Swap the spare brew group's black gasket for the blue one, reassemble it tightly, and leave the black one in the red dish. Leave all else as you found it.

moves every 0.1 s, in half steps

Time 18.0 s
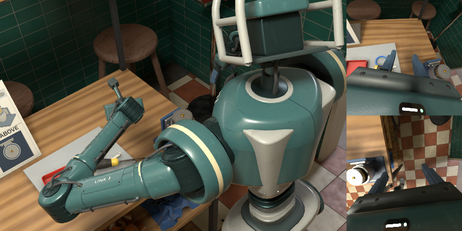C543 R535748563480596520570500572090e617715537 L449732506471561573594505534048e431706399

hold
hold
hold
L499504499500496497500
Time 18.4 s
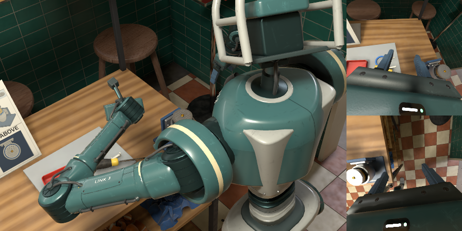C543 R535748563480596520570500572090e617715537 L449732506471562573594505534056e431706399

L496508496497494494500
L491514495497488489500
L489520495494482483500
L486528492492476479500
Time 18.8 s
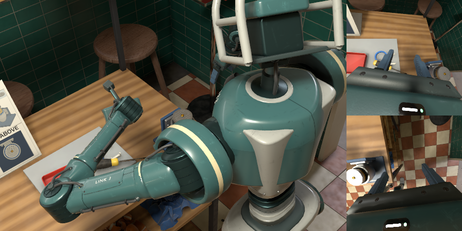C543 R535748563480596520570500572090e617715537 L447735504469567568590497544056e431707399

L486530489492474476500
L486532489492474476500
L483532489492474476500
L486530489492474476500
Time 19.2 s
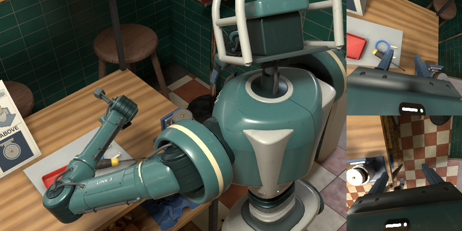C543 R535748563480596520570500572090e617715537 L443743502470576558577484561056e432709400

L486530489492474476500
L486530489492472476500
L486530489492472476500
L486530489492474476500
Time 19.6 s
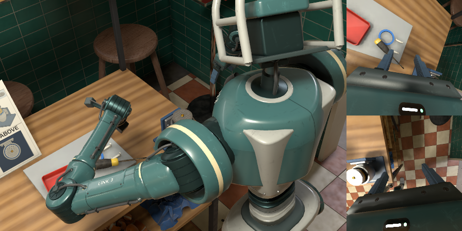C543 R535748563480596520570500572090e617715537 L440749500474584547559475577056e433711401

L486530489492474476500
L487530490492474476500
L487530490492474476500
L487530490492474476500
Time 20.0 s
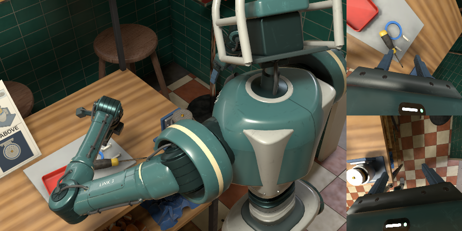C543 R535748563480596520570500572090e617715537 L437756497482591538538471588056e434713402

L488530489492474476500
L488530489492474476500
L487530490492474476500
L487528490492472476500
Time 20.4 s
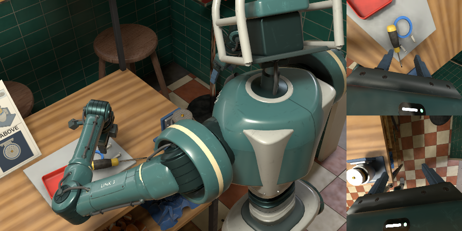C543 R535748563480596520570500572090e617715537 L435762495493595530514471595056e435715403

L487528490492472476500
L488528489492474476500
L489528492492474476500
L490530493494476478500
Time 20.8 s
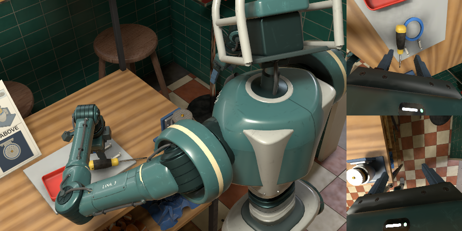C543 R535748563480596520570500572090e617715537 L432769493505597524490476597056e436717404

L491532492494478480500
L493530493495484485500
L494528497497490489500
L499522499498494496500
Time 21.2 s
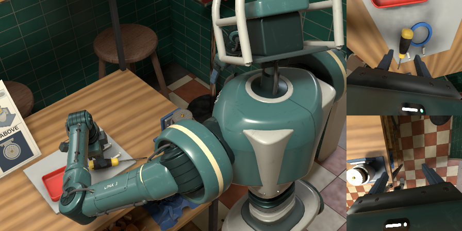C543 R535748563480596520570500572090e617715537 L431775492513597522477481595056e438720405

L500514500
L500508500
hold
hold
hold
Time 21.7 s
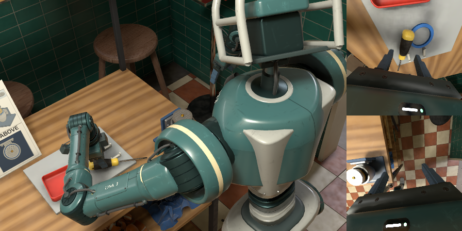C543 R535748563480596520570500572090e617715537 L431776492512597522476481595056e438720406

L500504500500500500490
L501510501
L503520503
L503528506
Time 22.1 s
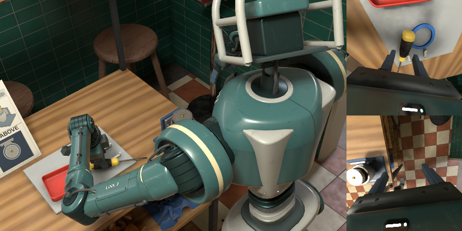C543 R535748563480596520570500572090e617715537 L431779493512597522476481595046e439721406

L504534507500500497500
L506536508
L504530507500500500500
L504522504
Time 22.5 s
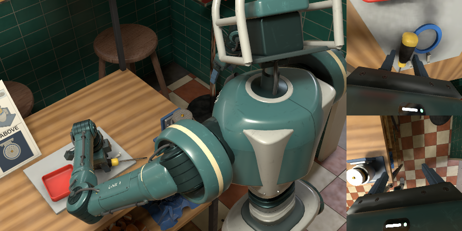C543 R535748563480596520570500572090e617715537 L432786494513597522476481595046e441724409

L502512504
hold
L500502500
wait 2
L500502500500500500460
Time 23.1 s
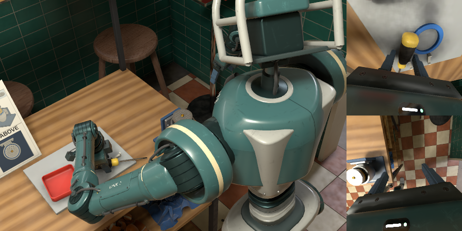C543 R535748563480596520570500572090e617715537 L432787494513597522476481595046e442724409

L500502500500500500460
L500502500500500500460
L500500500500500500464
hold
